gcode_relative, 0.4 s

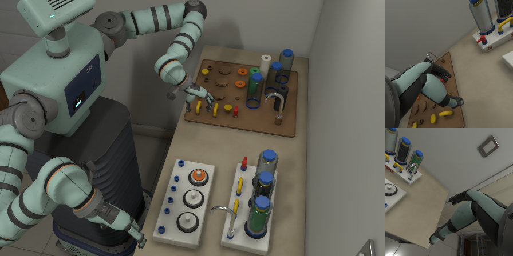R 471 -404 1127, 0 0 -100, 100 0 0, 81, tips 13 -10 103, 18 89 104, 3 90 105. L 428 169 977, 1 -2 -100, -88 -48 1, 54, tips 13 -6 104, 18 -72 106, 3 -73 105. Base. Camera 764 -700 1906, -26 62 -74, 93 38 0

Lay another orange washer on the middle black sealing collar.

T1 G91 G1 X0.0 Y0.3 Z0.1
T2 G91 G1 X-7.8 Y95.1 Z-0.3 A0.3 B-0.3 C8.4 S54.3
